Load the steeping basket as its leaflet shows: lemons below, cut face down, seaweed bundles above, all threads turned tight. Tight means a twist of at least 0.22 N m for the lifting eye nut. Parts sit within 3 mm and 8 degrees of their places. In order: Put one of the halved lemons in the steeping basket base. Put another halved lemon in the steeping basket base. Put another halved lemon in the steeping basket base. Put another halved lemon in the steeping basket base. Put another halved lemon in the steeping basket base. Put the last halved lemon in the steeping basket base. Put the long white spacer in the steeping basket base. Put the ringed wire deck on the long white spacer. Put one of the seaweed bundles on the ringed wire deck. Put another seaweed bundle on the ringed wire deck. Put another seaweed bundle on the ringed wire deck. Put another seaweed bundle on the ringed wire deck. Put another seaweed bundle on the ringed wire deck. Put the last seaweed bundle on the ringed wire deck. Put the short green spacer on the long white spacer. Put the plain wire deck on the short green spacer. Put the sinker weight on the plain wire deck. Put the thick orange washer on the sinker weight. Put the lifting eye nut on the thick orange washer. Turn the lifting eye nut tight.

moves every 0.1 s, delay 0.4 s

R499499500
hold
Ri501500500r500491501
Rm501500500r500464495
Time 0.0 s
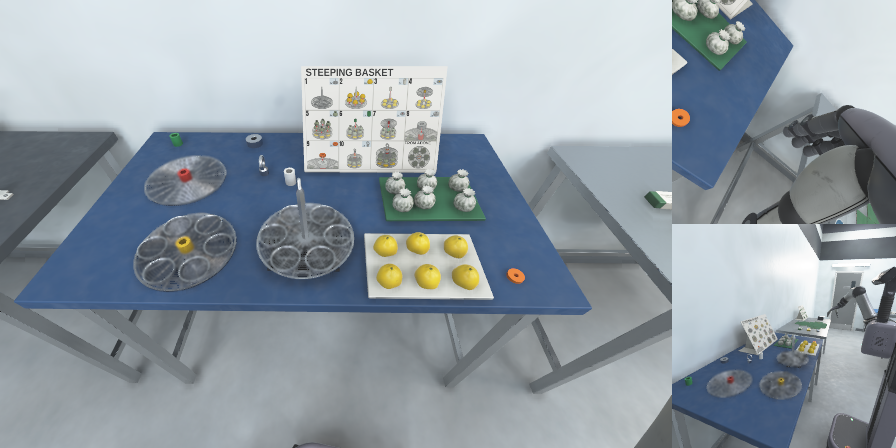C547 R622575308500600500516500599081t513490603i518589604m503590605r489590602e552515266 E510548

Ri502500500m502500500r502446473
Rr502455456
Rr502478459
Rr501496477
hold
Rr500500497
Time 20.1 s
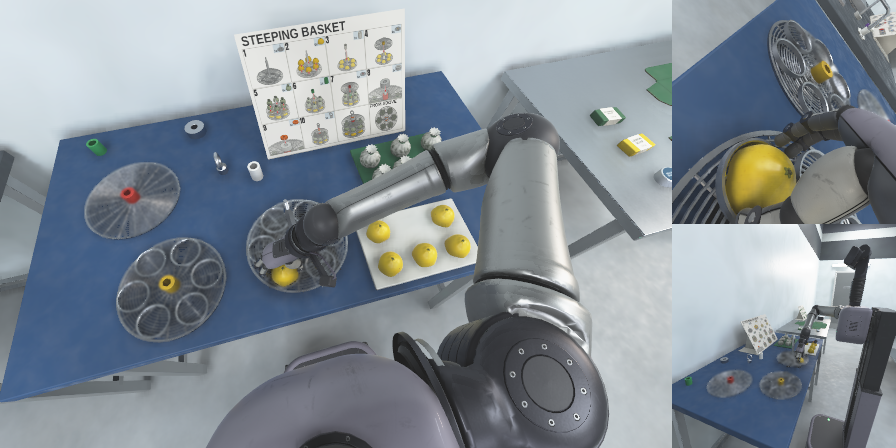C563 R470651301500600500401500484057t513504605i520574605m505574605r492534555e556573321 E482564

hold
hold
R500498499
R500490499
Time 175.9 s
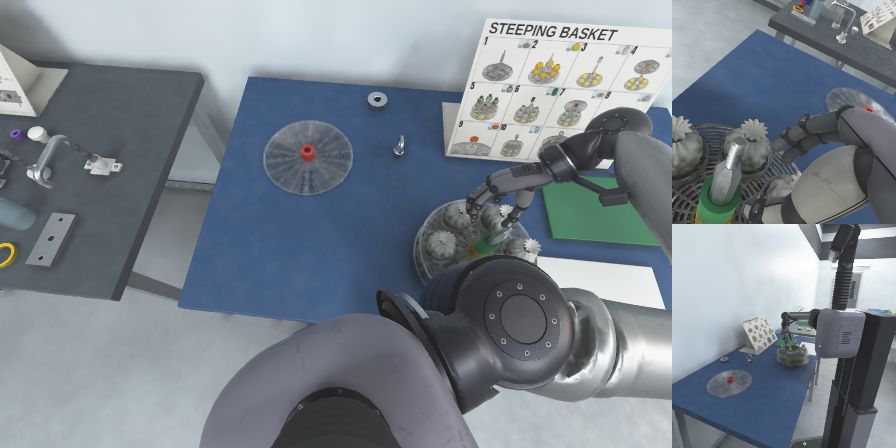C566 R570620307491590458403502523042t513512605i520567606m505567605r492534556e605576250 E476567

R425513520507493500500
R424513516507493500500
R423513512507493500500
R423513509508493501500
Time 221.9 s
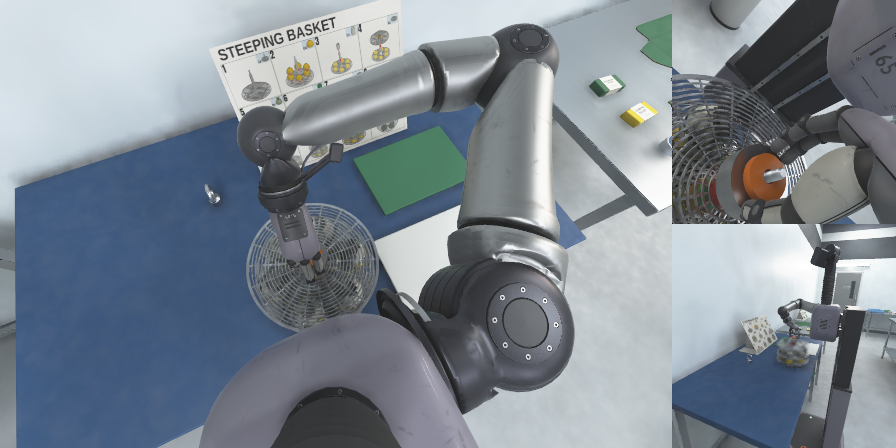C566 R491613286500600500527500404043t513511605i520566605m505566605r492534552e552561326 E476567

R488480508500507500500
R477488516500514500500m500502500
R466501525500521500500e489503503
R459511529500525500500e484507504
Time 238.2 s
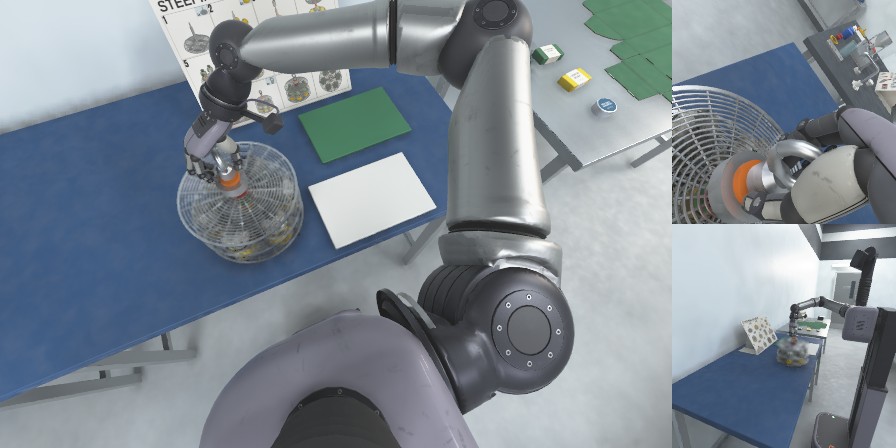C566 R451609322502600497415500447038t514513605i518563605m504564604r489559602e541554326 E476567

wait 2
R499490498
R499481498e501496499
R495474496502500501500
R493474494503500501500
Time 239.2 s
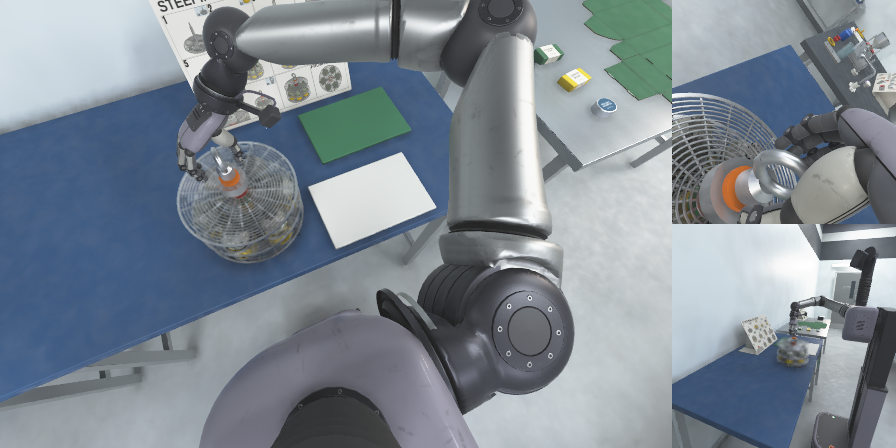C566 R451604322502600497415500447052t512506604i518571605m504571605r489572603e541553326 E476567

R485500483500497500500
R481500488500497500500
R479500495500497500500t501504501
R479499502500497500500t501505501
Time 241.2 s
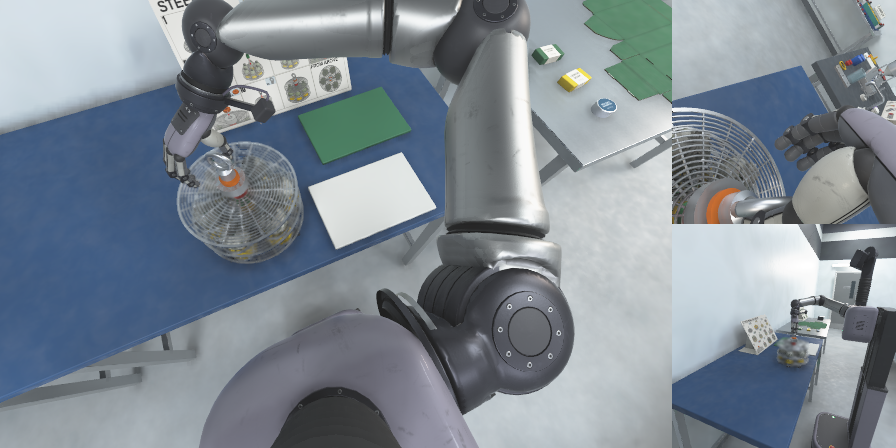C566 R450601317501600500423501436056t509503604i518571605m504571605r489572603e538552325 E476567

R481499508t501508500
R486499515500497501500t498508500
R494500520500497500500t495507500
R501501522500497500500t494504500
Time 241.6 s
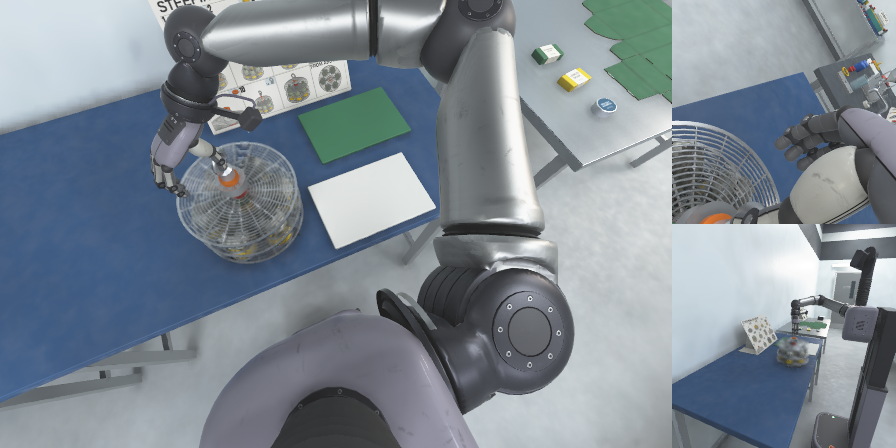C566 R445601313501600500425501434058t516501604i518571605m504571605r489572603e534551325 E476567

R510502520500497500500t492500500
R517502515500497500500t492496500
R522501507500497501500t494493500
R523501498500497501500t497492500
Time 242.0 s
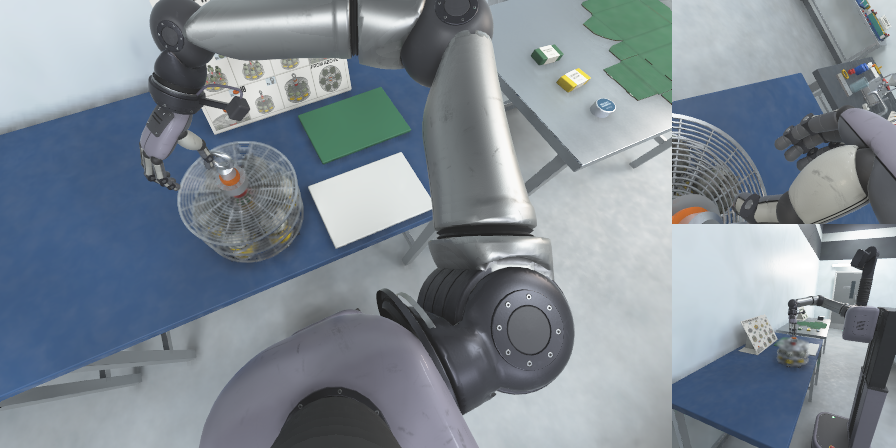C566 R442601317501600500427501432046t519512604i518571605m504571605r489572603e530552326 E476567

R519500489500497500500t500492500
R514500482500497500500t503493500e514501500
R506499478500497500500e507501500
R499499477500497500500t506497501
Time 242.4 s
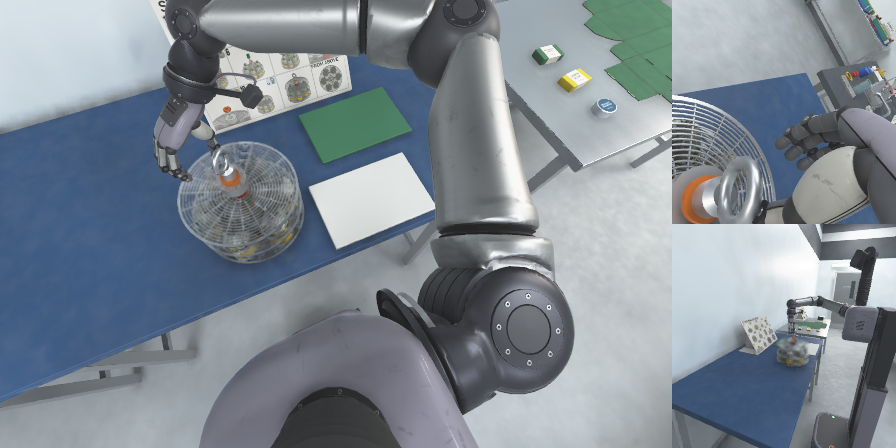C566 R447601321501600500429501430047t509512604i518571605m504571605r489572603e532553326 E476567

R491499479t507499501
R484499483500497500500t507502501
R480499491t506505501
R478499498500497500500t504507501
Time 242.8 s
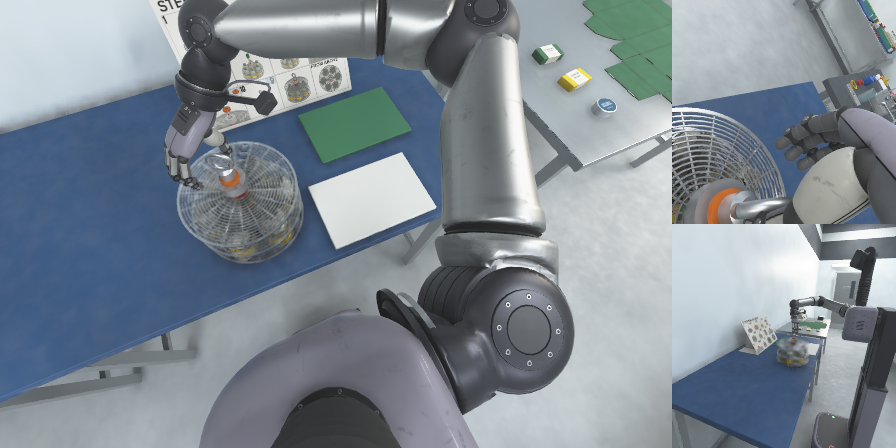C566 R451601316501600500432500427055t507504604i518571605m504571605r489572603e537553326 E476567

R480499507500497500500t502509501
R484500513500497500500t498509500
R491500519500497500500t495508500
R499501522500497500500
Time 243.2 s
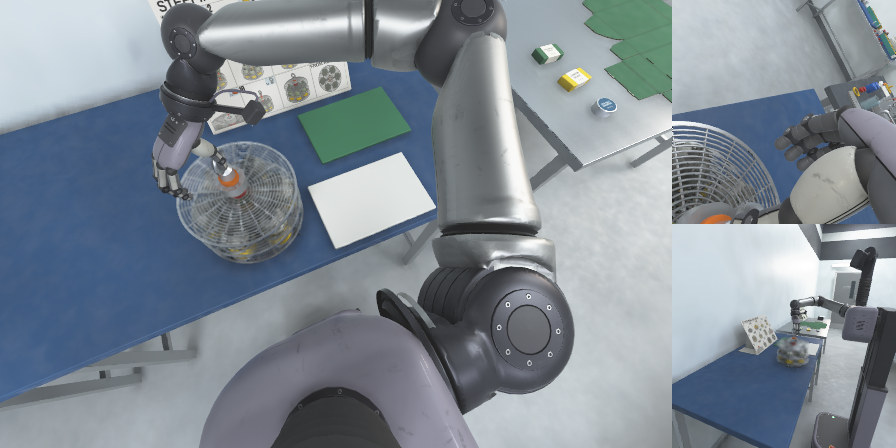C566 R447601312501600500434500425059t516500604i518571605m504571605r489572603e533553326 E476567

R508502521500497500500t492500499
R516502517500497500500t493496499
R521501509500497500500t495494499
R523501500500497500500t498492500
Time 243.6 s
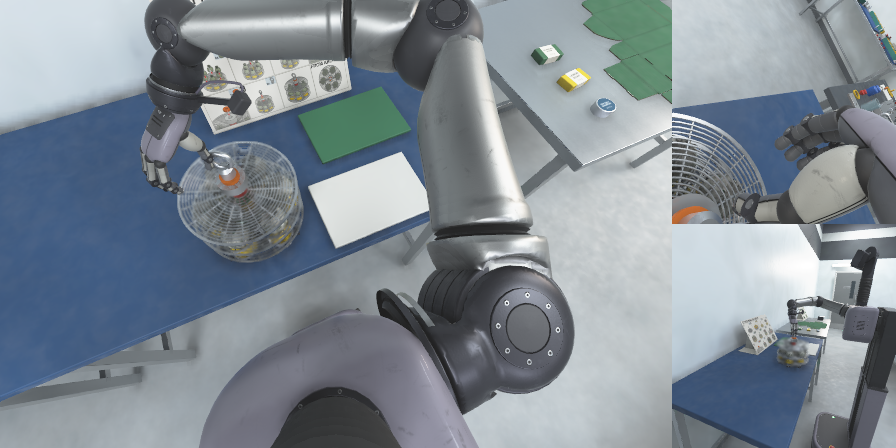C566 R443601316501600500436500423047t519512605i518571605m504571605r489572603e528554326 E476567

R520500490500497500500t500492500
R516499483500497500500t502493500
R508499479t504495500e510499500
R501499477500498500500t506497501e503500500
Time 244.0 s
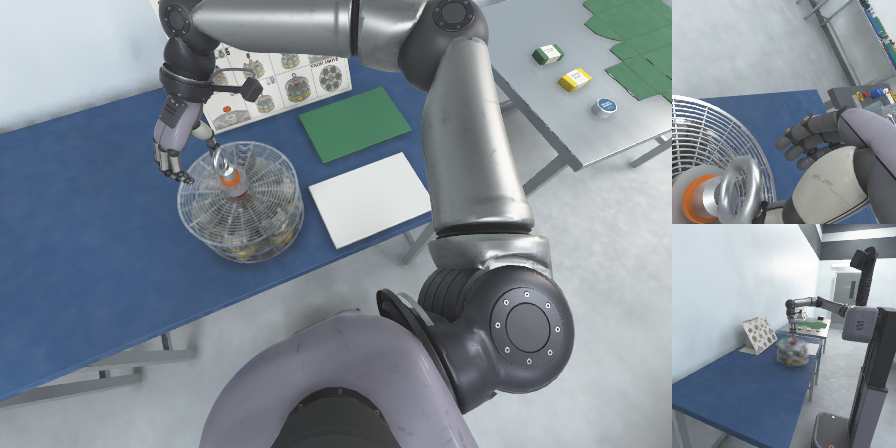C566 R447601320501600500438500421047t509512604i518571605m504571605r489572603e530554326 E476567

R493499479500497500500t507500501e494501500
R486499482t507502501
R481499489500497500500t506505501
R478499496t504507501
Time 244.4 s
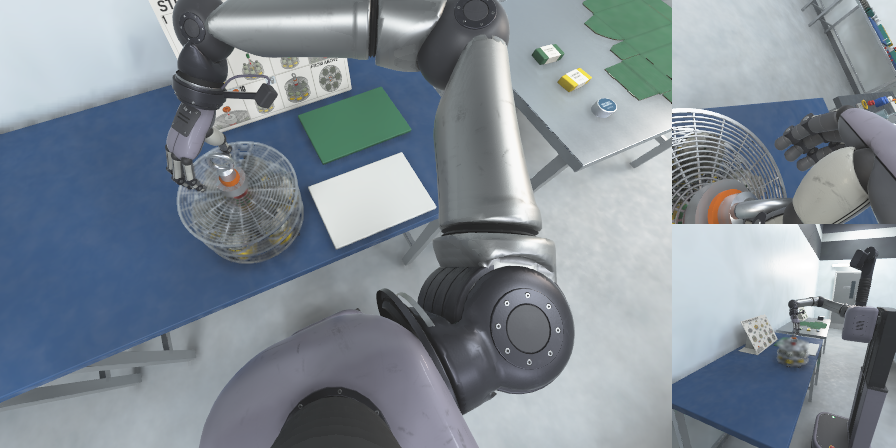C566 R451602315501600500441500419056t508503604i518571605m504571605r489572603e535554326 E476567

R479499504501497501500t501508501
R483499511501497501500t498509500
R489500518501497500500t495507500
R497501522500497500500t493504500
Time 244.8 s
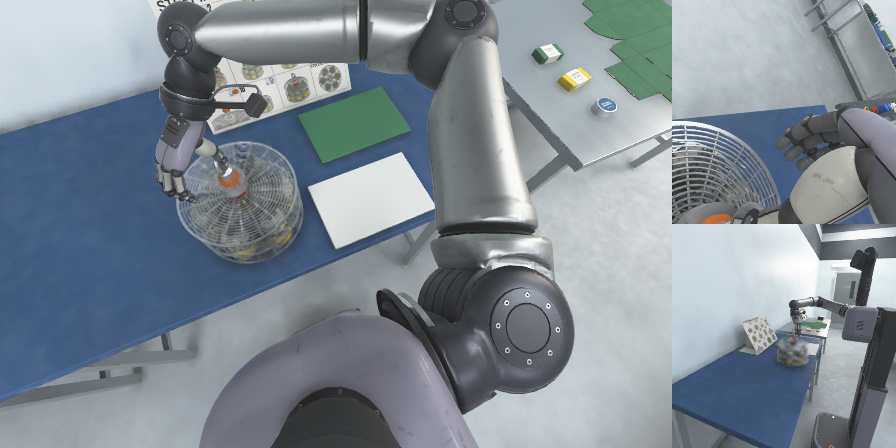C566 R448602312501600500443500418058t516500604i518571605m504571605r489572603e532554326 E476567

R506502522500497500500t492500500
R514502518499497500500t492496500
R520501510500497500500t495493499
R522501502500497500500t498492499
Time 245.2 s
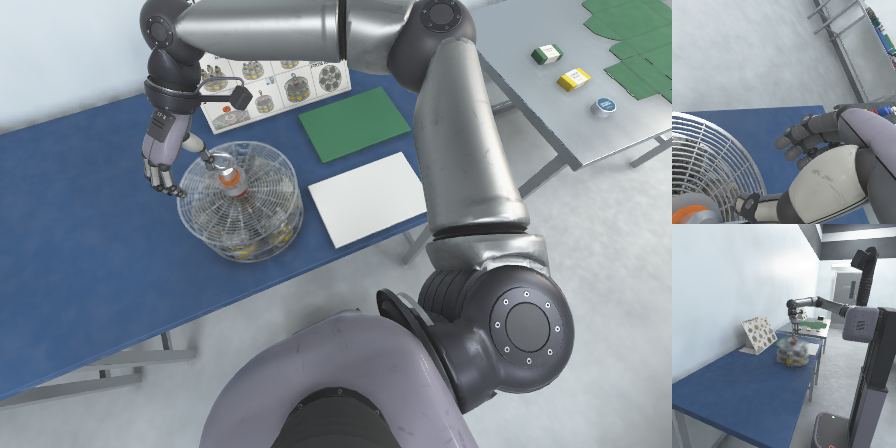C566 R444601315501600501445501416046t519512605i518571605m504571605r489572603e527554327 E476567

R521500493500497500500t501492500
R517499486500497500500t503493500
R510499480500497500500t504495500
R504499480500497500500t506497500e504502501
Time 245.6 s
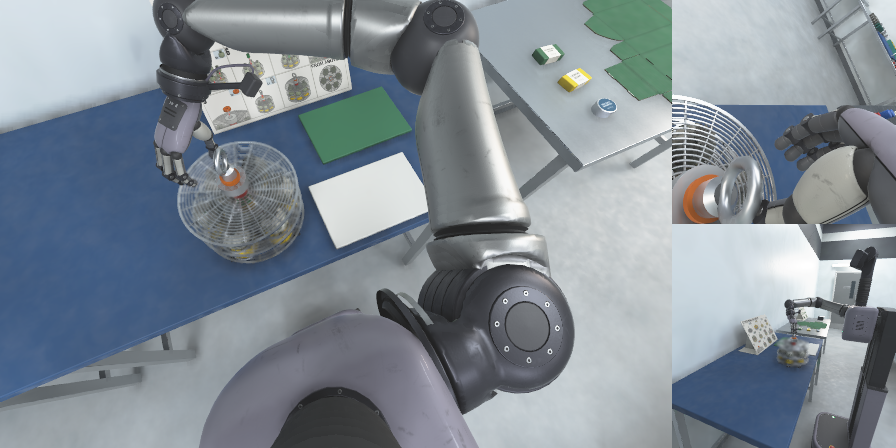C566 R447601320501600500448501415047t508512604i518571605m504571605r489572603e528555326 E476567

R501499491t507500501
R502498506t508502501
R503498518t507504501
R504497524t505505501
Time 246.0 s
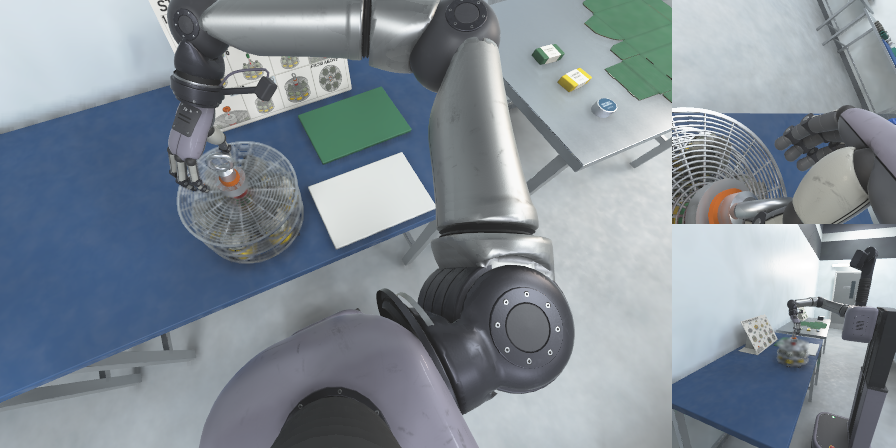C566 R452602316501600500451501413056t507503604i518571605m504571605r489572603e533555326 E476567

R502498520t500503500
R501499512t498502500
Rt497501500
hold
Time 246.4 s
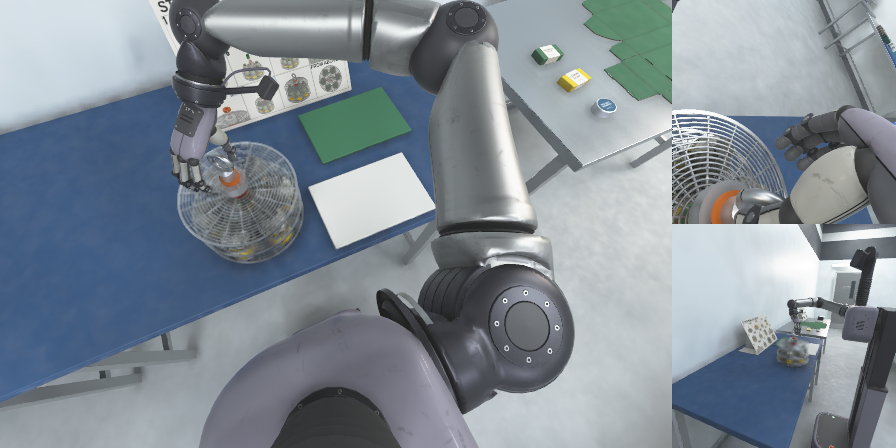C566 R453602318501600500452500412054t515504605i518571605m504571605r489572603e533556327 E476567

hold
Rt500504500i500495500m500496500r500496500
Rm500495500r500495500
Ri500495500m500495500
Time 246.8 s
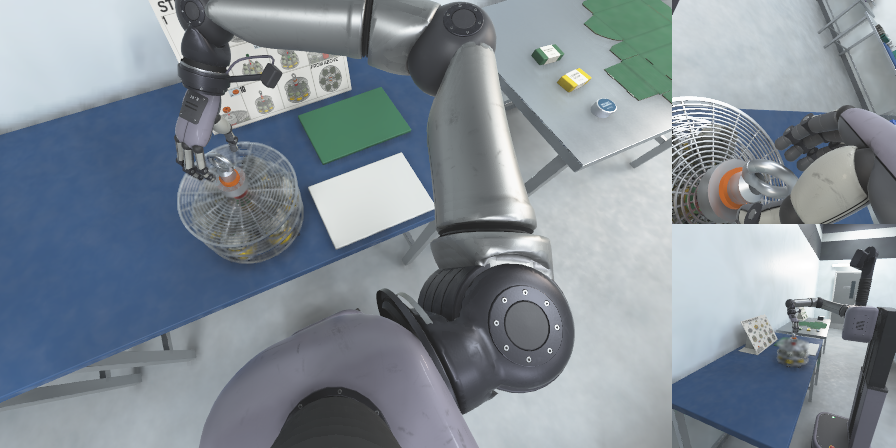C566 R453601322501600500452500412052t513507605i518571605m504571605r489572603e533556327 E476567

Rt500504500i500495500m500495500r500495500
Rt500504500i500495500m500495500r500495500
Rt500504500i500495500m500495500r500494500
Rt500504500i500495500m500495500r500494500
Rt499504500i500495500m500495500r500494500
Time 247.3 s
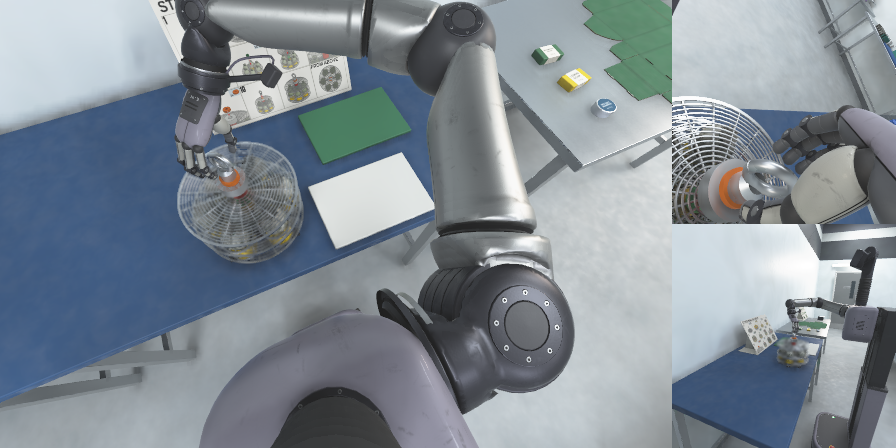C566 R453601322501600500452500412044t513510605i518566605m504567605r489567603e533556327 E476567

Rt499505500i500495500m500495500r500494500
Rt500505500i500495500m500495500r500494500
Rt500505500i500495500m500495500r500494500
Rt500506500i500495500m500495500r500494500
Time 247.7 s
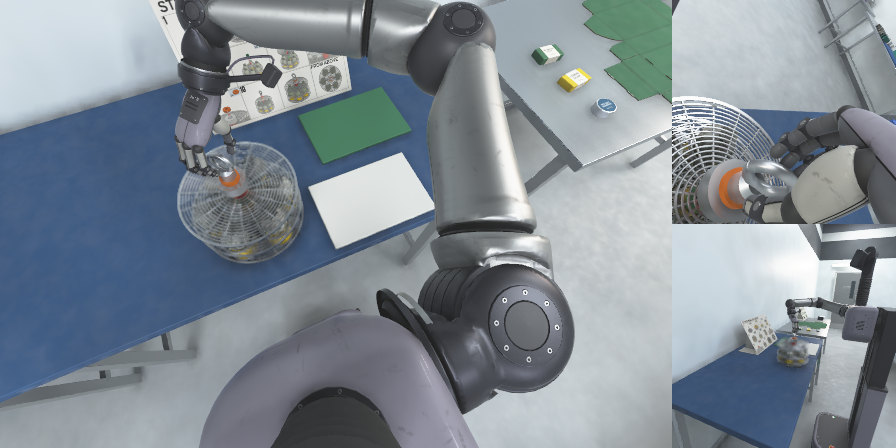C566 R453601322501600500452501412033t513515605i518560605m504561605r489560603e533556327 E476567

Rt500506500i500495500m500495500r500494499
Rt500506500i500495500m500495500r500494499
Rt500506500i500495500m500495500r500499499
Rt500506500i500495500m500495500
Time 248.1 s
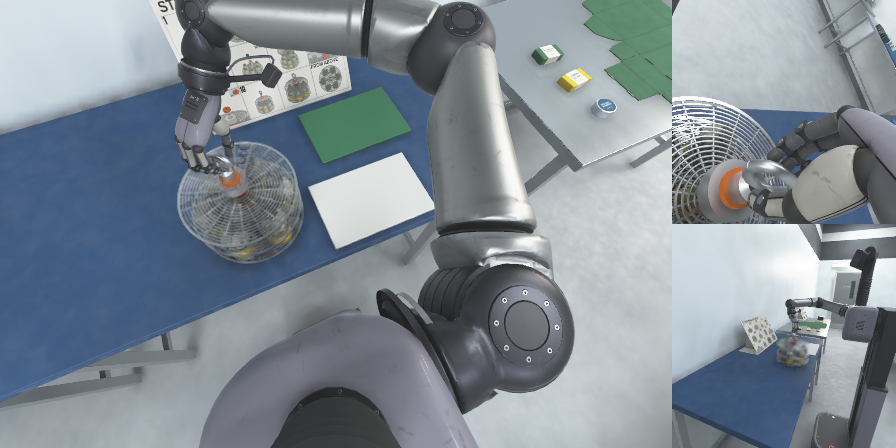C566 R453601322501600500452501412022t513520605i518554605m504555605r489553603e533556327 E476567

Rt500506500i500495500m500495500
Rt500506500i500495500m500495500
Rt500506500i500495500m500495500
Ri500497500m500499500
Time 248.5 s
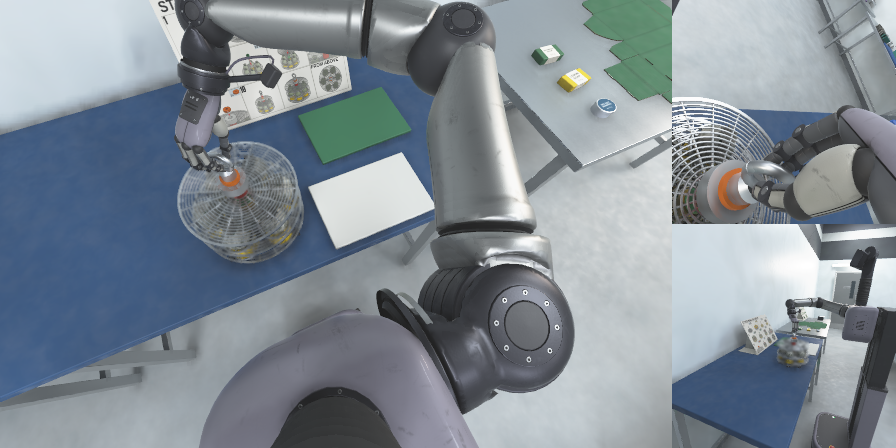C566 R453601322501600500452501412009t513527605i518548605m504549605r489551603e533556327 E476567

Rt501512495i499493497m500497498r500498499
Rt503523489i498487493m500495496r501497499
R500499499500501500500t503524487i498485492m500494496r501496499
R499498498500508500500t503523489
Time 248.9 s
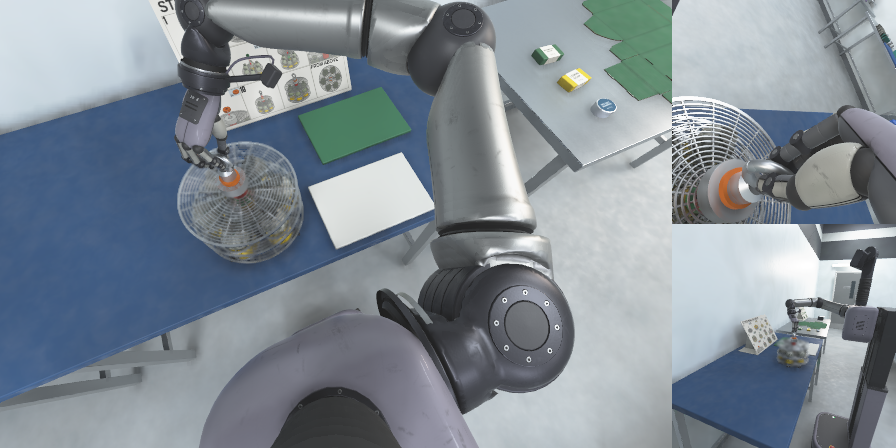C566 R453601322501600500452501412000t513532605i518544606m504543606r489552602e533556327 E476567

R499498497500515500500t504524488i500484493m501494498r500495498
R499498497500522500500t504526486i498483492m501494497r500494498
R499497497500525500500t505529483i498482491m501493497
R499497497500526500500m500493496
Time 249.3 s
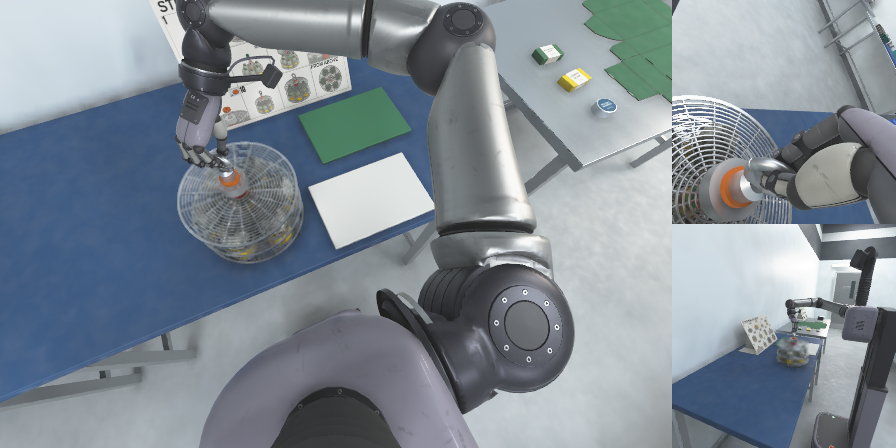C566 R453602322501600500452500413000t512536603i517542605m503541604r490552602e533556326 E476567

R499497497500526500500
R499497497500526500500m498494496r501494498
R499498497501526500500e516491496
R499497497501526500500
